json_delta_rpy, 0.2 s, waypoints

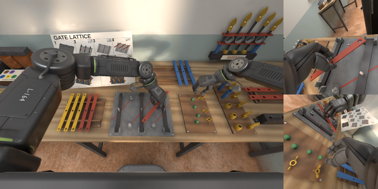R 500 -305 83, 0 0 -100, 18 98 0, 16, tips 13 25 104, 20 54 106, 5 54 105, -8 34 55, -18 33 50. L 427 -74 72, -1 0 -100, 59 81 0, 13, tips 12 -26 105, 21 -52 106, 5 -52 105, -9 -35 47, -18 -35 43. Base. Head 0 55. Camera 127 -2 597, 57 0 -82, 0 -100 0

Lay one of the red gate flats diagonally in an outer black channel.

{"right": {"position": {"x": -0.1, "y": 0.4, "z": 0.1}, "thumb": {"thumb_x": 0.0, "thumb_y": -0.3, "thumb_z": 0.0}, "index": {"index_x": 0.0, "index_y": -0.6, "index_z": -0.7}, "middle": {"middle_x": 0.0, "middle_y": -0.6, "middle_z": 0.0}, "ring": {"ring_x": 0.0, "ring_y": 0.0, "ring_z": -0.4}, "little": {"little_x": 0.3, "little_y": 0.0, "little_z": -0.5}}, "left": {"position": {"x": -0.7, "y": -43.2, "z": -5.8}, "rotation": {"roll": -0.3, "pitch": -0.6, "yaw": -0.4}, "grip": 0.01, "thumb": {"thumb_x": 1.2, "thumb_y": -13.5, "thumb_z": -5.0}, "index": {"index_x": -1.3, "index_y": 7.4, "index_z": -2.2}, "middle": {"middle_x": -0.4, "middle_y": 6.6, "middle_z": -2.9}, "ring": {"ring_x": -0.2, "ring_y": -0.2, "ring_z": -0.2}, "little": {"little_x": 0.3, "little_y": 0.0, "little_z": -0.1}}, "base": {"forward": 0.0, "left": -0.1, "turn_left": 0.0}}
